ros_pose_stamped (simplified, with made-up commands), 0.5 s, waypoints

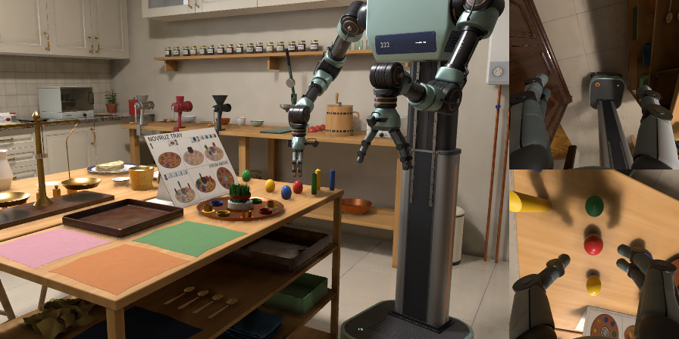R 180 -428 856, 0 0 -100, 80 60 0, 69, tips 0 -45 146, 12 41 147, -12 42 147. L 511 175 1007, 0 0 -100, 0 -100 0, 126, tips 0 75 145, 12 -74 147, -12 -74 147. Base. Camera 1692 907 1226, -68 -72 -18, -73 69 0
right_pose: {position: {x: 0.1803, y: -0.4285, z: 0.8564}, orientation: {x: 0.449, y: 0.893, z: 0.000, w: 0.000}}
right_gripper: {position: 0.0690}
right_thumb: {thumb_x: 0.0000, thumb_y: -0.0446, thumb_z: 0.1456}
right_index: {index_x: 0.0115, index_y: 0.0415, index_z: 0.1466}
right_middle: {middle_x: -0.0115, middle_y: 0.0415, middle_z: 0.1467}
left_pose: {position: {x: 0.5113, y: 0.1754, z: 1.0067}, orientation: {x: -1.000, y: 0.000, z: 0.001, w: 0.000}}
left_gripper: {position: 0.1261}
left_thumb: {thumb_x: 0.0000, thumb_y: 0.0751, thumb_z: 0.1454}
left_index: {index_x: 0.0115, index_y: -0.0741, index_z: 0.1465}
left_middle: {middle_x: -0.0115, middle_y: -0.0741, middle_z: 0.1465}
base: {forward: 0.0000, left: 0.0000, turn_left: 0.000}

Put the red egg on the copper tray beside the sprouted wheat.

right_pose: {position: {x: 0.1783, y: -0.4287, z: 0.8512}, orientation: {x: 0.448, y: 0.894, z: -0.001, w: 0.000}}
right_gripper: {position: 0.0683}
right_thumb: {thumb_x: 0.0000, thumb_y: -0.0433, thumb_z: 0.1456}
right_index: {index_x: 0.0115, index_y: 0.0418, index_z: 0.1467}
right_middle: {middle_x: -0.0115, middle_y: 0.0419, middle_z: 0.1467}
left_pose: {position: {x: 0.5115, y: 0.1753, z: 1.0066}, orientation: {x: -1.000, y: 0.000, z: 0.001, w: 0.000}}
base: {forward: -0.0002, left: 0.0000, turn_left: 0.000}
